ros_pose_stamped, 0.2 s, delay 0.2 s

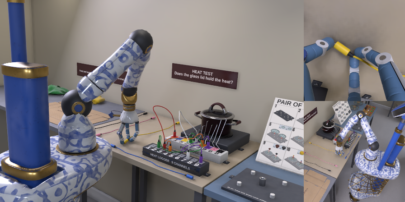R 436 13 18, 3 -1 -100, 98 -19 3, 27, tips 0 -47 146, 7 5 147, -8 4 147. Base. Camera -822 -814 590, 84 48 -24, 50 -87 4
pose: {position: {x: 0.4362, y: 0.0126, z: 0.0175}, orientation: {x: 0.770, y: 0.637, z: 0.008, w: 0.013}}
gripper: {position: 0.0267}
thumb: {thumb_x: 0.0000, thumb_y: -0.0467, thumb_z: 0.1462}
index: {index_x: 0.0073, index_y: 0.0045, index_z: 0.1467}
middle: {middle_x: -0.0077, middle_y: 0.0043, middle_z: 0.1467}
base: {forward: 0.0000, left: 0.0000, turn_left: 0.000}

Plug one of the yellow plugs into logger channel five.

pose: {position: {x: 0.4383, y: 0.0121, z: 0.0219}, orientation: {x: 0.763, y: 0.632, z: -0.085, w: -0.101}}
gripper: {position: 0.0256}
thumb: {thumb_x: 0.0000, thumb_y: -0.0454, thumb_z: 0.1487}
index: {index_x: 0.0066, index_y: 0.0043, index_z: 0.1465}
middle: {middle_x: -0.0069, middle_y: 0.0037, middle_z: 0.1463}
base: {forward: -0.0001, left: 0.0001, turn_left: 0.000}
